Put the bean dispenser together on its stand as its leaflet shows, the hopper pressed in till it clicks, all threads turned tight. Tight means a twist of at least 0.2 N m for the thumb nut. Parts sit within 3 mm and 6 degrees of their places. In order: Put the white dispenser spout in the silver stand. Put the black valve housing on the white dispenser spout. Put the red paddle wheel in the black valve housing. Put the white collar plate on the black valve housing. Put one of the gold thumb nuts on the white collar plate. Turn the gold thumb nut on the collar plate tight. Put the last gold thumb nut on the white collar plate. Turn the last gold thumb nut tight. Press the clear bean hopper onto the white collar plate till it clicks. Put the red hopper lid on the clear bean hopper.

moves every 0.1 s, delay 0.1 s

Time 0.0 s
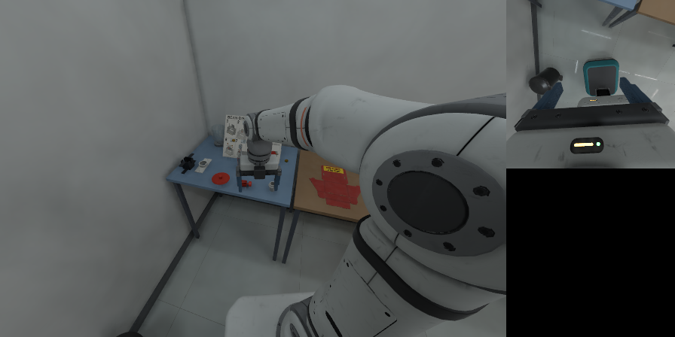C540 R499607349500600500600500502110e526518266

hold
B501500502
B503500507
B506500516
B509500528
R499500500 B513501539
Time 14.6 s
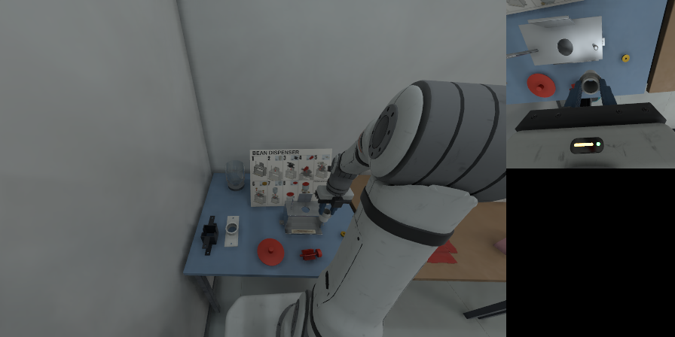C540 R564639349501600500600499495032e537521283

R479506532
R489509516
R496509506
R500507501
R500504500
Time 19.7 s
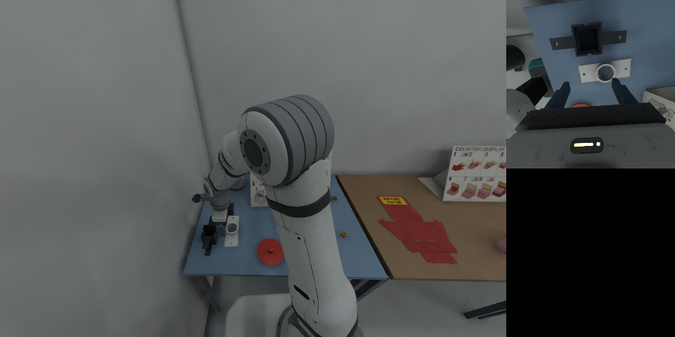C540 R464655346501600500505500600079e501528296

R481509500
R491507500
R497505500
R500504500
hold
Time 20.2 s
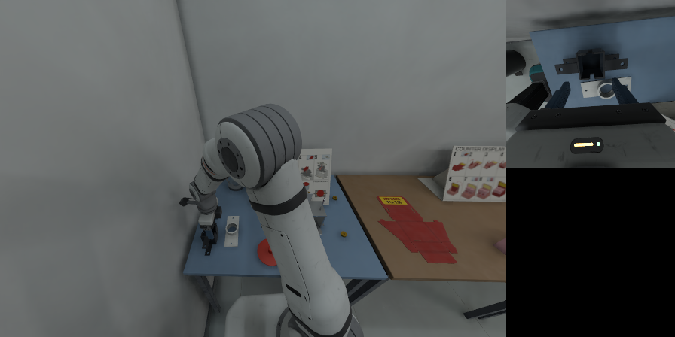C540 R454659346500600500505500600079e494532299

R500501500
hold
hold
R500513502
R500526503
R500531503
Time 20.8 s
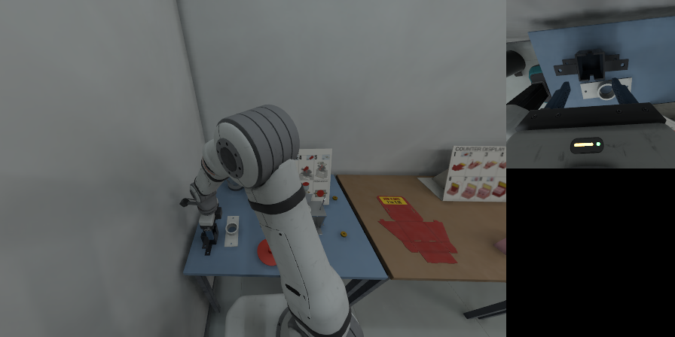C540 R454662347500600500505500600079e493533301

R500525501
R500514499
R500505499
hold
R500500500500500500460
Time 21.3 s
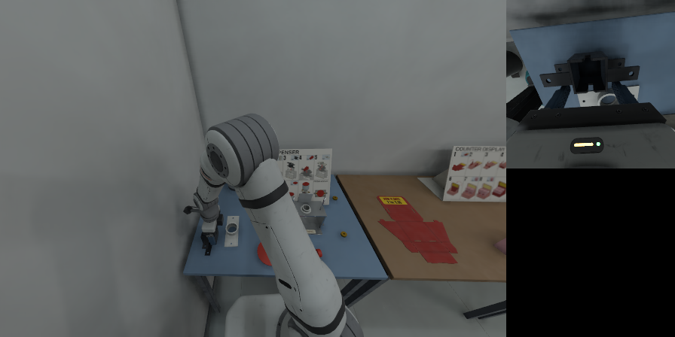C540 R454672347500600500505500600079e488538306

R500500500500500500460
R500500500500500500460
R500499500500500500460
R500499500500500500460
R500500500500500500460
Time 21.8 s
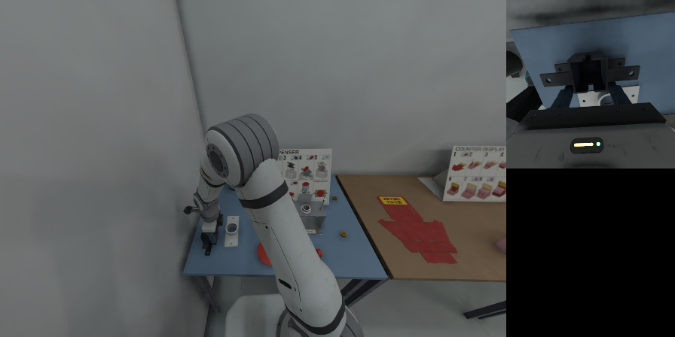C540 R454672347500600500505500600060e488538306

R500500500500500500490
R500500500500500500490
R500500500500500500490
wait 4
R503489500
R508477501500502500500
R523466504500505500500
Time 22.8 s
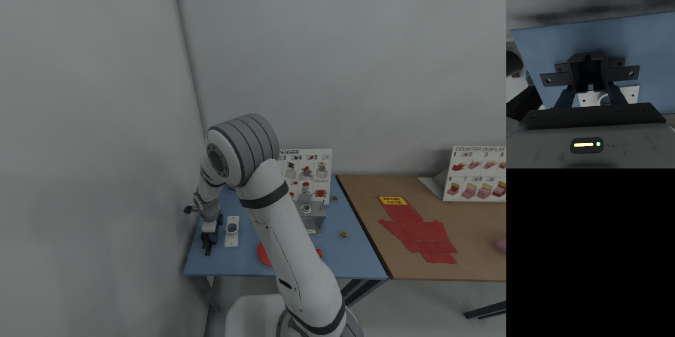C540 R454671347500600500505500600057e489537305

R538461506500508500500
R548458508500510500500
R553458508500511500500
R554460508500512500500
R555460509500513499500
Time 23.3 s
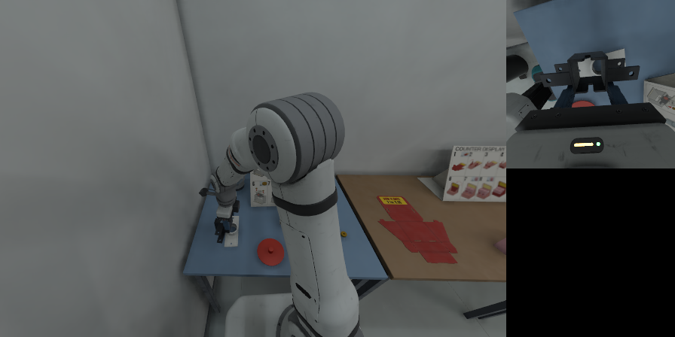C540 R474651349499600500519500598057e507526294

R555460509500515499500
R555460509500517499500
R555460509499522499500
R555459510499527499500
R557463510500532499500
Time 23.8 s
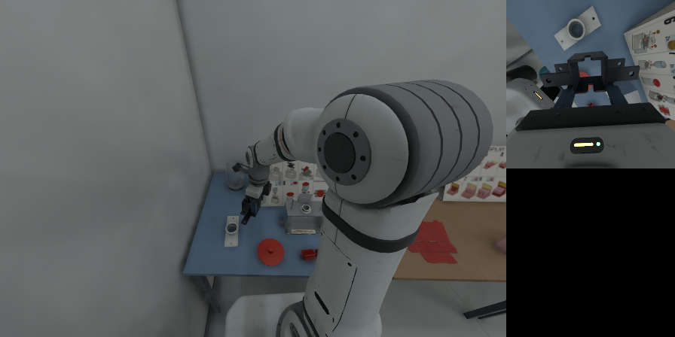C540 R502630353499600500547500588057e523520279

R560468509500537499500
R563478508500541499500
R566487508500542499500
R565496506500541499500
R559502505499538499500
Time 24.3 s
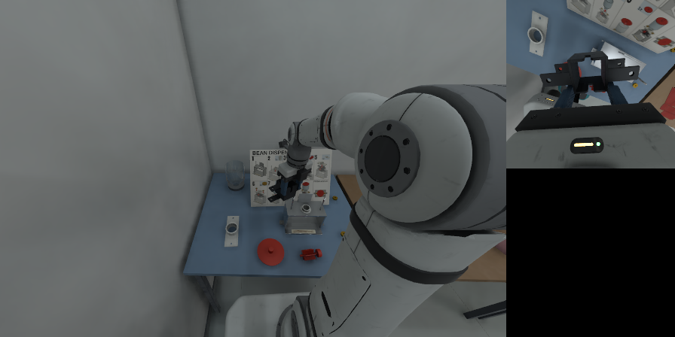C540 R534616356500600500592500540057e529519272

R544507504499528499500
R529509503500518499500
R514509501500509499500
R505508500
R501506501500501500500
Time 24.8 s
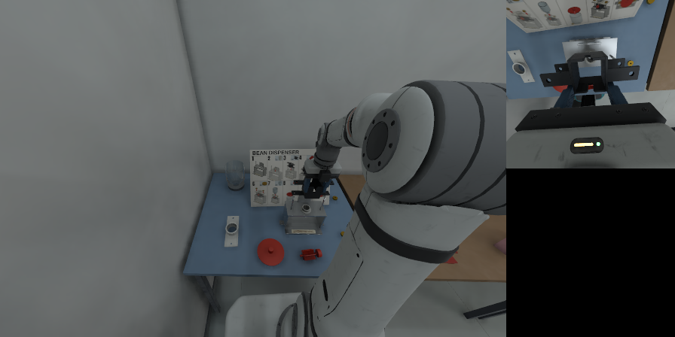C540 R553619357500600499600500496057e532520277

R500504501
hold
hold
R500500500
hold
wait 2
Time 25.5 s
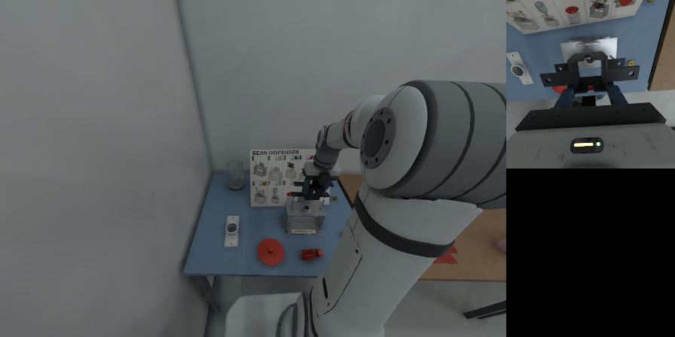C540 R554621357500600499600500495057e532520279

R500504499501500500500
R500508498
R500509498501500499500
R500509499
R500512500
R500515500
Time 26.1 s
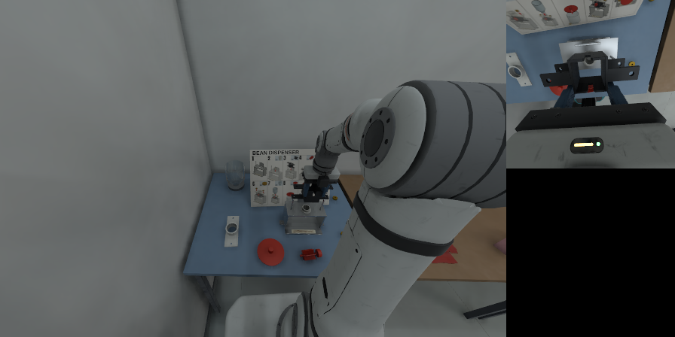C540 R554625357501600500600499495057e533520279

R500513500
R500508500
R500503500
R500501500
hold
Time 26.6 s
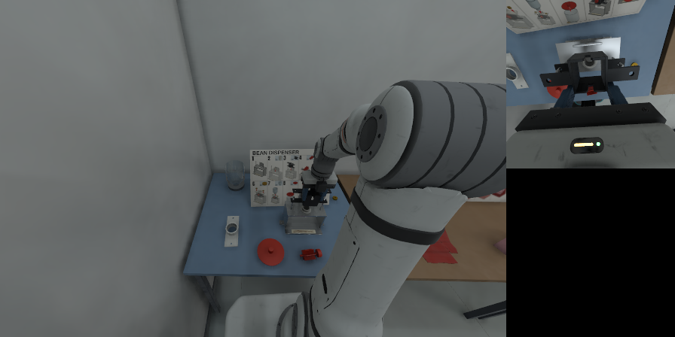C540 R554631357501600500600499496057e533521282

hold
R500508499
R500518499
R500526500
R500527500
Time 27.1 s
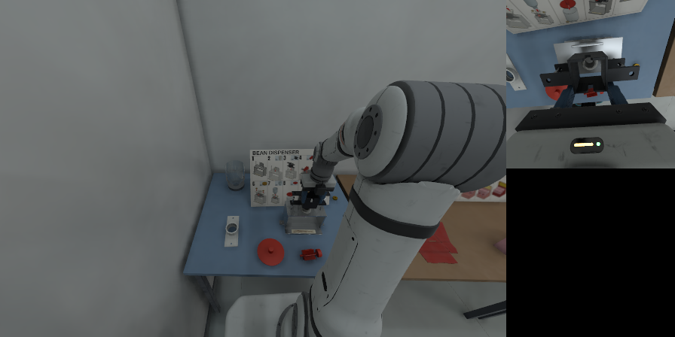C540 R554636357501600500600499495057e534521284

R500523500
R500516499
R500510499
R501508499
hold
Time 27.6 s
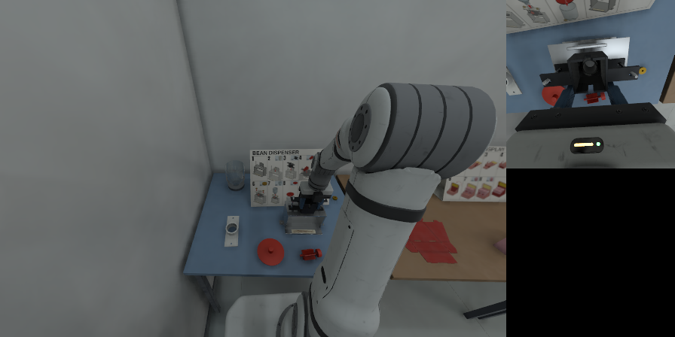C539 R554644358500600502600500495057e536523291

hold
hold
R500501499500500500512
hold
hold
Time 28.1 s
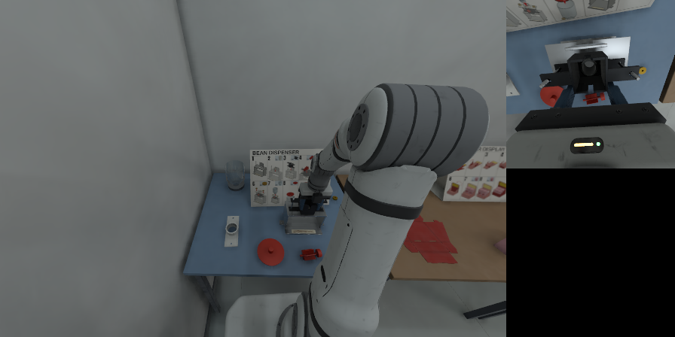C540 R554645357501600501600499495057e536523291

hold
hold
hold
R500494500
R500483500
R504478492499491500479
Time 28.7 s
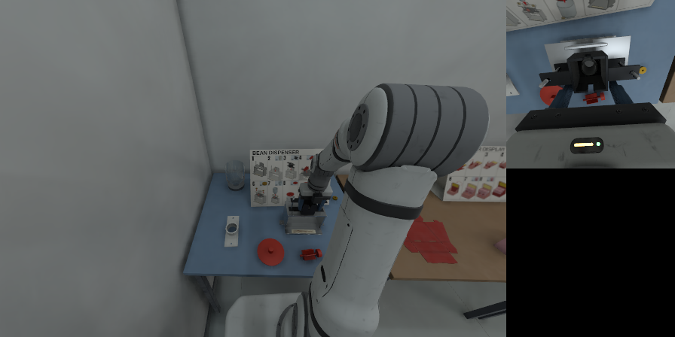C540 R554645357501600500600499495069e536523291

R512481477498475500500
R519490467496463500500
R521499462496458500500
R518509464496456501500
R514517466495456502500
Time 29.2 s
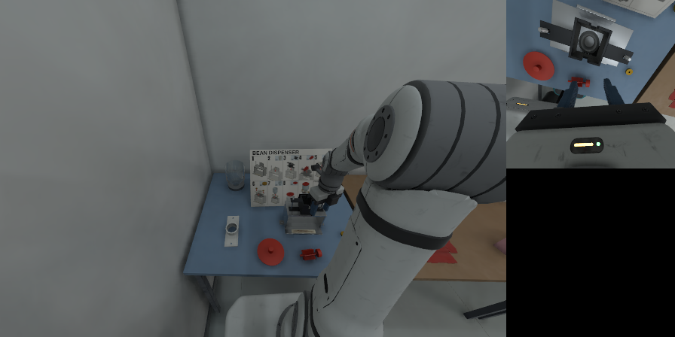C540 R560638345501600497591501541048e535520280

R509524470495456502500
R504531474496456502500
R501534478496456503500
R500535482496457503500
R500533487496463503500
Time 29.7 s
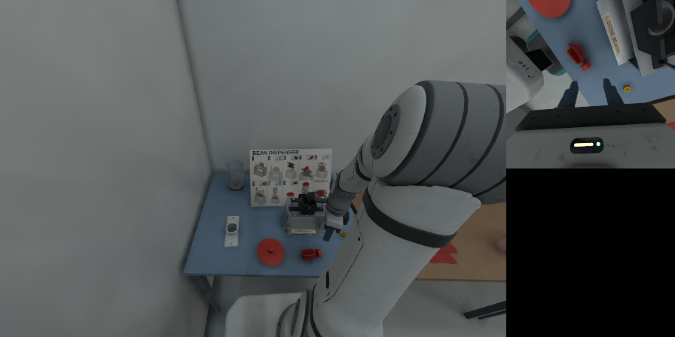C540 R563651330501599490534509594048e538521283

R499528490497472503500
R499521494498482502500
R499514497499491501500
R499509499500497500500
R500505499
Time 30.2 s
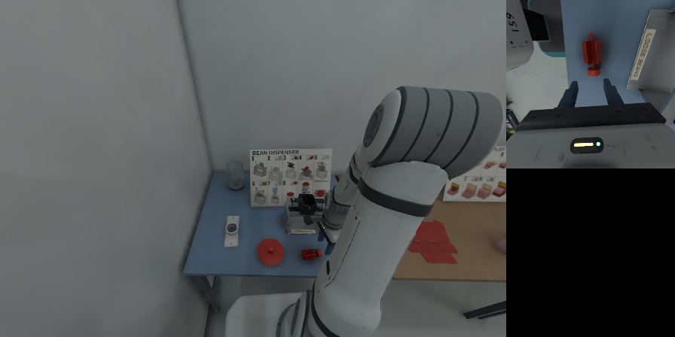C540 R563665325502599486489514598048e543525294

R500503500
hold
R500501500
hold
hold
hold
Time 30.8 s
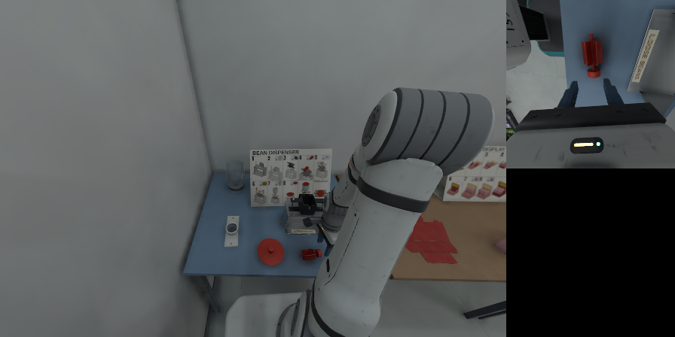C540 R563666325502599486489514598048e544526295

R498507500
R496516500
R496525500
R498528500
R499524500
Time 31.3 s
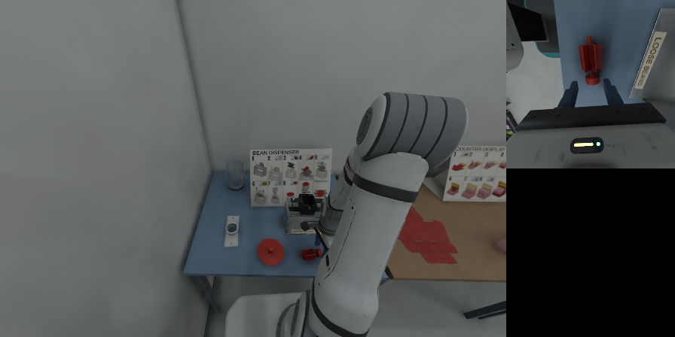C540 R562674325502599486489514598048e546529301

R500517500
R500509500
hold
hold
R500499500500500500460
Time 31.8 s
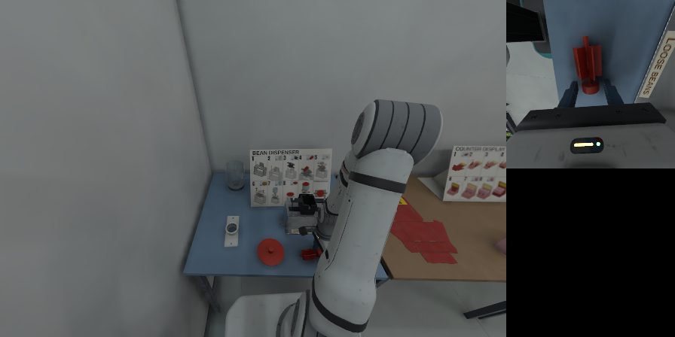C540 R562680325502599486489514598048e549533310

R500499500500500500460
R500500500500500500460
R500500499500500500463
hold
hold
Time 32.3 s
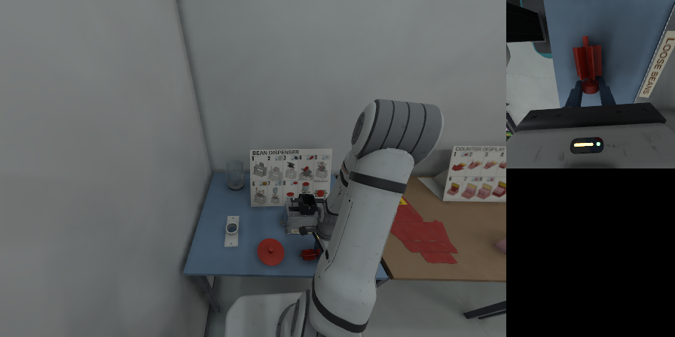C540 R562680325502599486489514598030e549533309

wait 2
R500488500500501500500
R499474501501505500500
R498456501502518499500
R497444501502531499500
R496436505503540500500
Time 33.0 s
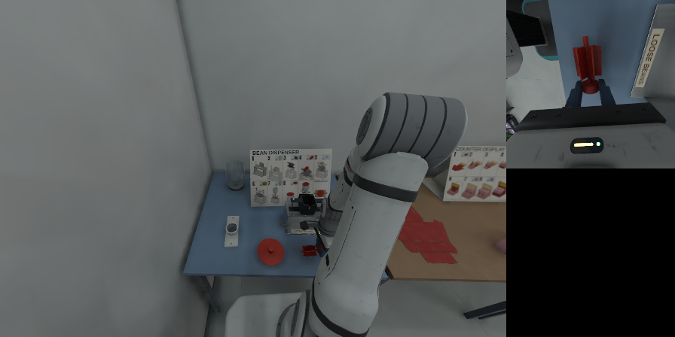C540 R561670325501599487500513599030e545527299

R495434509502544500500
R495434514501546501500
R494437519501546501500
R493447526501546502500
R491461532500545503500
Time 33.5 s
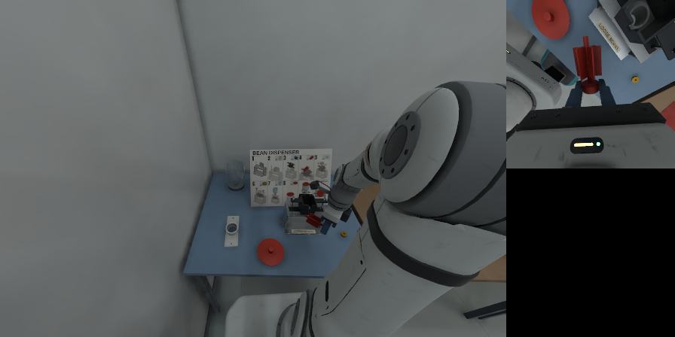C540 R559637331494600494570509571030e532519270

R489483539499544503500
R488502542498541503500
R490514535499532503500
R493517524500521502500
R497514512500511501500
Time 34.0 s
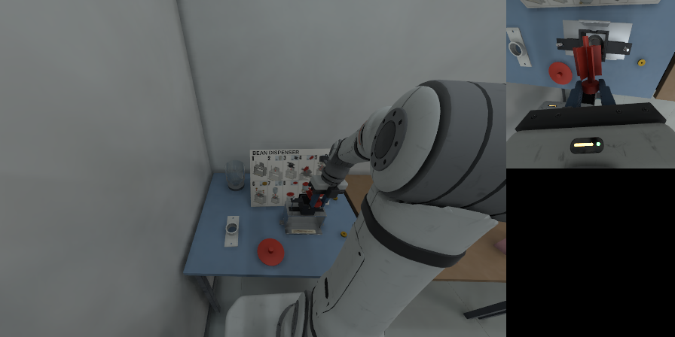C540 R554629349487599499599513505030e534520277

R499510504
R500507501
R500504500
R500502500
hold
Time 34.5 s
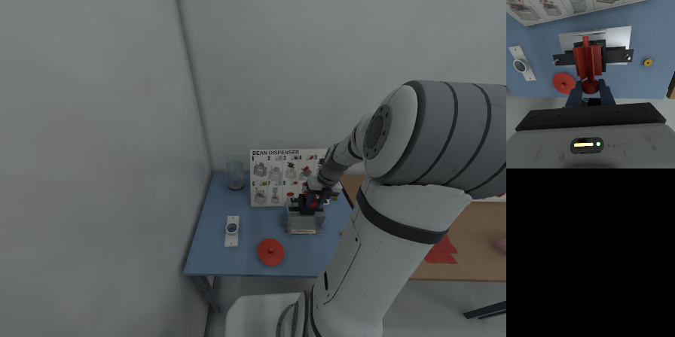C540 R553634352486599500599514496030e536521283

hold
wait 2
R500505499
R499509499500501501500
R499510499
R500510500
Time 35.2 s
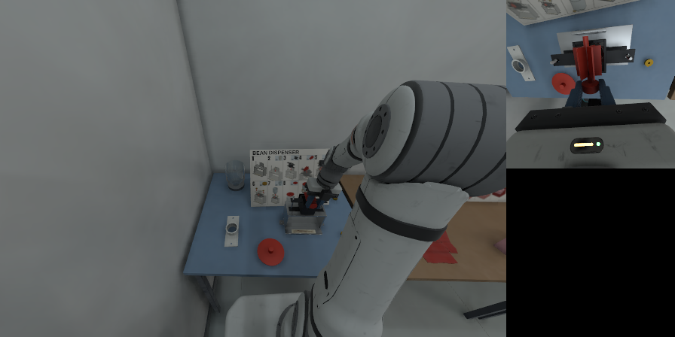C540 R553637352486599500599514495030e536521284

R500514500
R500519500
R500520500
R500517500
R500512500
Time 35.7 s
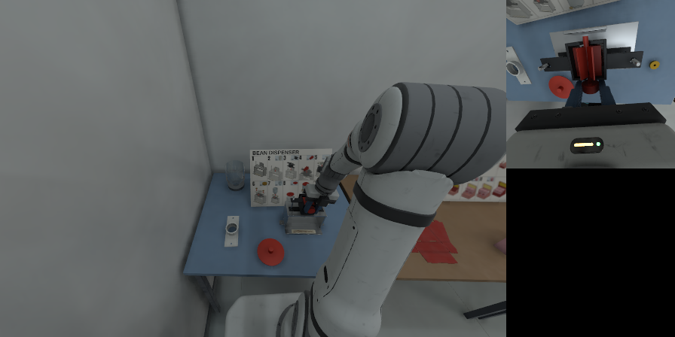C540 R553645352485599500599515495030e538523289

R500508500
hold
hold
R500502499500500500513
hold
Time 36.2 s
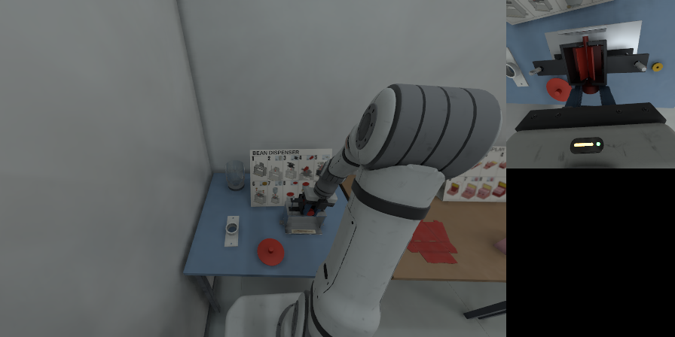C540 R553648352486599500599514495030e539524292

hold
hold
R500497500
R500487500
R497476499499503500537
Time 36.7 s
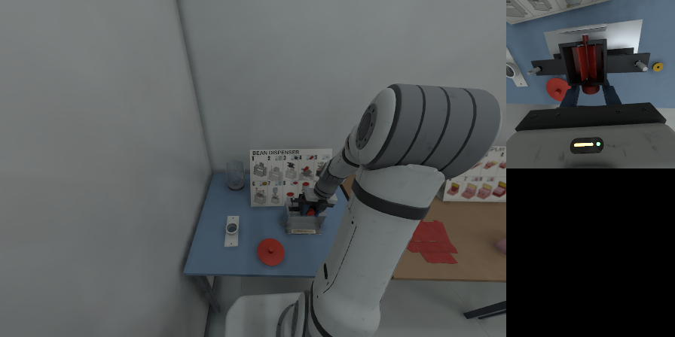C540 R553648352486599500599514495043e539524291

R482467493498515498500
R464467488496528497500
R446484490496534497500
R437506497496535498500
R434522503497532498500
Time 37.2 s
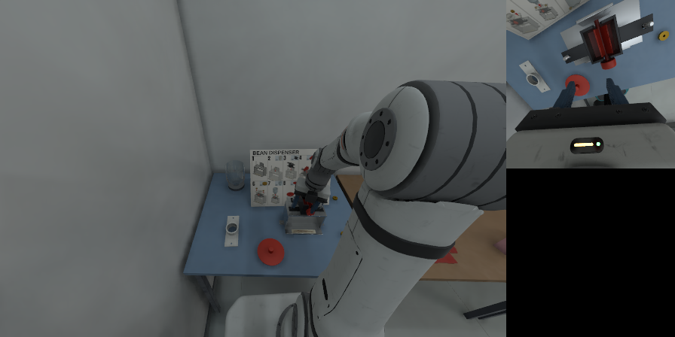C539 R540635349490599500592510462063e531520278

R434527505497530498500
R435529505498529498500
R436530505498529499500
R436531505499530499500
R436531505499531498500
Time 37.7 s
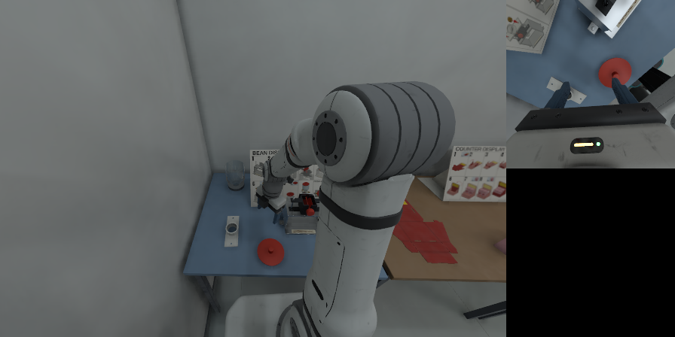C540 R506648352495600500559503419080e522523289

R437532505499531498500
R441532504499530499500
R454528503500525499500
R468522502500518499500
R481516501500510500500
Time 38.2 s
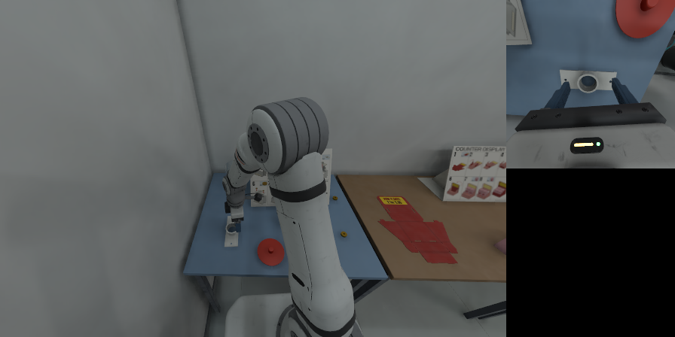C540 R477664355500600500510500400080e504532305

R490512501500505501500
R496507501
R499505500
hold
R500502500
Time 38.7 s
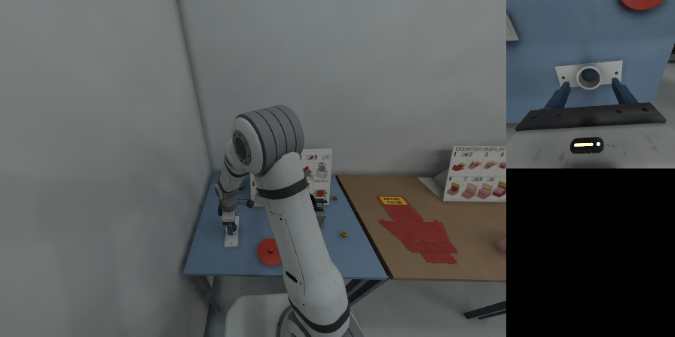C540 R471670355500600500499500400080e498536309

hold
hold
hold
R501511501
R500523503
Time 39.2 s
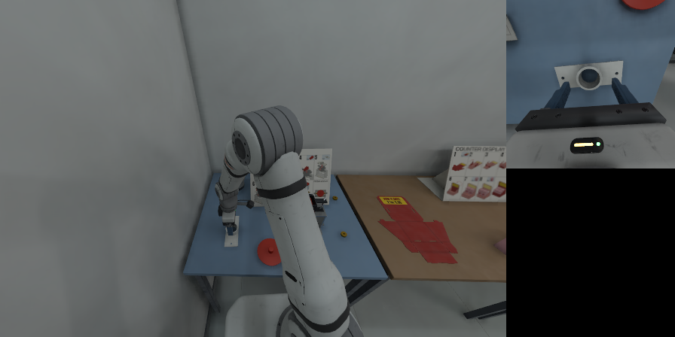C540 R471670356500600500500500400080e498536310

R500528502
R500523501
R501513499
hold
hold
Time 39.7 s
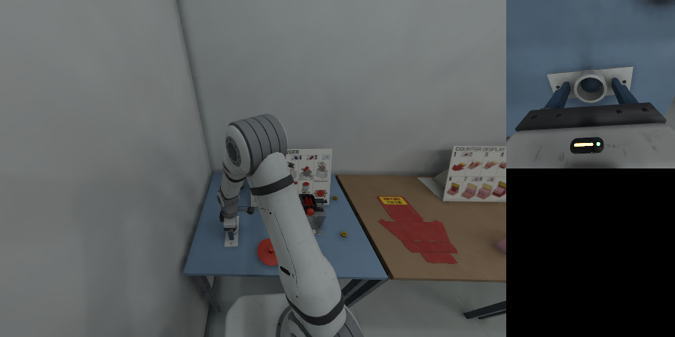C540 R471681356500600500500500400080e494542316

R500500500500499500460
R500500500500499500460
R500500500500500500460
R500500500500500500460
R500500500500500500460
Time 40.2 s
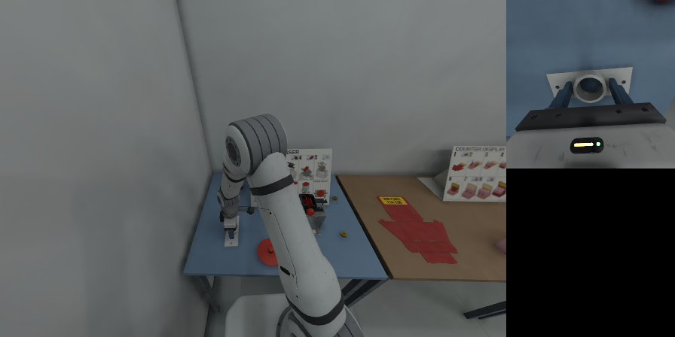C540 R471681356500600500500500400064e494542317

R500500500500500500460
R500500500500500500490
R500500500500500500490
R500500500500500500490
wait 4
R502489500
R506476500500499500500
R519463502500496500500
